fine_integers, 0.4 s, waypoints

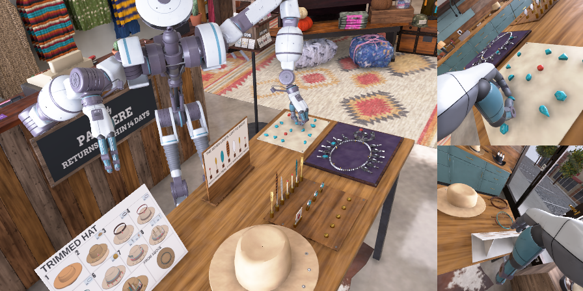R 720 -325 388, 0 0 -100, 100 0 0, 119, tips 21 -14 152, 30 130 154, 6 130 155. L 236 582 3, 0 0 -100, -96 -28 0, 0, tips 24 -43 133, 27 -70 135, 9 -55 91. Base. Camera 1797 -195 1067, -81 17 -56, 27 96 -10
71975,-32492,38816,22200,22223,-31,11900,2130,-1357,15192,2994,12957,15361,575,13025,15452,23589,58248,286,-25064,18862,14,0,2389,-4334,13284,2737,-7042,13496,876,-5454,9135,0,0,0

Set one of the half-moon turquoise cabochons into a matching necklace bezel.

71961,-32484,38846,22199,22221,-28,11900,2125,-1353,15192,2996,12954,15362,572,13022,15453,24266,58824,3015,-24280,19857,13,57,2468,-4572,13216,2784,-6794,13450,876,-5404,8596,-1,-4,-1
